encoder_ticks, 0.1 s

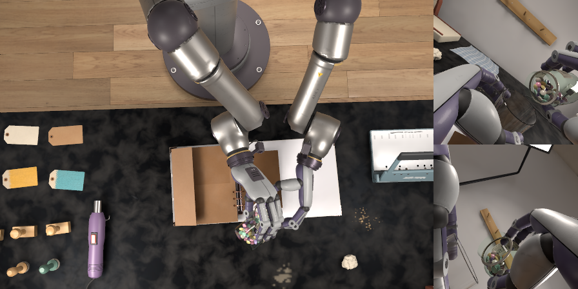R joints -14 60 86 11 -65 -59, 787 -131 180, 87 -31 -38, 48 43 76, 57, tips 18 13 137, 26 86 138, 6 88 138, -15 85 134. L joints -12 74 70 -40 -35 89, 768 -89 101, 18 -95 -26, -98 -19 -1, 62, tips 17 -14 137, 26 -92 138, 6 -92 138, -15 -87 134. Camera 668 -194 1076, -11 3 -99, 30 95 -1
1890,2733,3023,2172,1313,1380,57,18,13,137,26,86,138,6,88,138,-15,85,134,1911,2887,2849,1587,1653,3059,62,17,-14,137,26,-92,138,6,-92,138,-15,-87,134

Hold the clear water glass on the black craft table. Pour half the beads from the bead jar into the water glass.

1887,2728,3019,2196,1331,1407,42,19,41,132,25,72,136,5,78,136,-15,82,133,1911,2886,2850,1588,1653,3059,47,20,-39,133,25,-78,136,5,-81,136,-17,-86,134
